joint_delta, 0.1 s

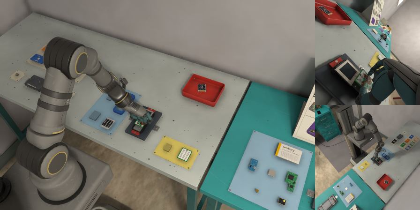R joints 3 36 12 118 117 -52 -31, 420 -54 37, 2 -1 -100, 2 -100 1, 21, tips 13 16 90, 14 62 92, 5 37 58. Torso joints 574. Base. Camera -122 -498 962, 53 36 -77, 49 -87 -7

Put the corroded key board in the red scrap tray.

R529516486442462524418485t500502499i501495498m500500500 B500500500
